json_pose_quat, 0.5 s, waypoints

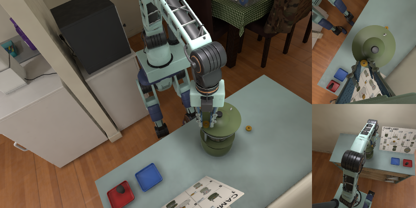R 552 -5 1107, 0 -1 -100, 49 87 -1, 25. Base. Camera 878 -192 1706, -63 7 -77, 34 92 -20
{"arm": {"position": [0.552, -0.005, 1.107], "rotation": [0.004, 0.256, 0.967, -0.006], "gripper": 0.025}, "base": [0.000, 0.000, 0.000]}

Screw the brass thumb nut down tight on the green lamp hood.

{"arm": {"position": [0.552, -0.004, 1.105], "rotation": [0.004, 0.717, 0.697, -0.004], "gripper": 0.019}}
